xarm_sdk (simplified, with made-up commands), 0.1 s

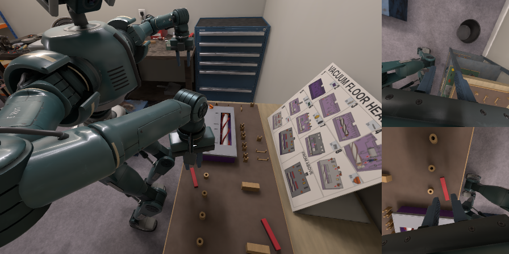R 379 -227 90, 0 0 -100, -94 -33 0, 24. L 260 346 165, 0 1 -100, 100 0 0, 40. Base. Camera 430 -528 507, -13 74 -66, 99 14 -4
right.set_servo_cartesian([379.0, -226.7, 89.5, 180.0, 0.0, -70.7])
right.set_gripper_position(186)
left.set_servo_cartesian([260.0, 346.3, 164.8, -179.9, -0.4, 89.7])
left.set_gripper_position(308)
base.move(0.0, 0.0, 0.0)

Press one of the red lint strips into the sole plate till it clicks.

right.set_servo_cartesian([380.0, -226.3, 82.5, 180.0, 0.0, -71.0])
base.move(-0.1, 0.1, 0.0)
